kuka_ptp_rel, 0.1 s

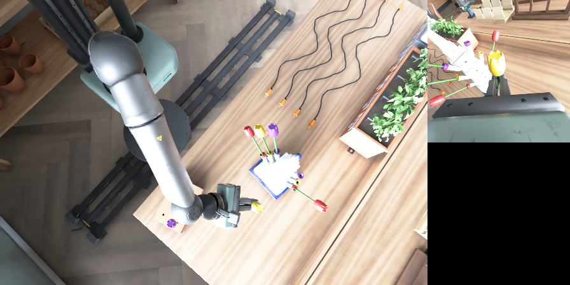R joints 13 37 -11 94 -103 -55 80, 685 -73 230, 56 56 -60, 55 -80 -24, 5. Torso joints 540. Base. Camera 632 -172 1038, -18 20 -96, 77 64 -1

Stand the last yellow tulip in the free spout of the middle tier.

PTP_REL {A1 -1.89, A2 1.77, A3 -0.67, A4 -5.01, A5 -2.56, A6 -1.13, A7 6.37}
GRIP(0.0)
